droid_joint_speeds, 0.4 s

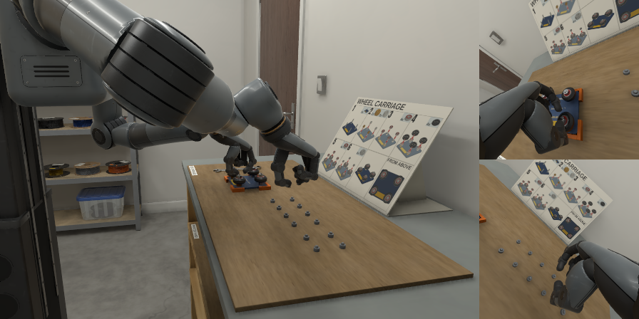R joints 38 60 -69 124 20 -63 73, 511 -110 998, 0 0 -100, 98 19 0, 8, tips 17 29 108, 25 64 109, 6 43 75, -13 40 66. L joints -6 20 -40 119 -24 -93 74, 437 163 956, -1 0 -100, -81 -59 1, 8, tips 18 -29 107, 25 -63 109, 6 -43 75, -13 -40 66. Torso joints 810. Base. Camera 243 -835 1243, 19 95 -23, 98 -19 0

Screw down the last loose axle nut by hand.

[0.00, 0.01, 0.01, 0.00, 0.02, 0.01, -0.01, 0.91, 0.000, 0.000, 0.000, 0.000, 0.000, 0.000, 0.000, 0.000, 0.000, 0.000, 0.000, 0.000, -0.03, -0.01, 0.21, 0.12, 0.00, -0.24, 0.08, 0.92, 0.000, 0.000, 0.000, 0.000, 0.000, 0.000, 0.000, 0.000, 0.000, 0.000, 0.000, 0.000, -0.003, 0.000, 0.000, 0.000]
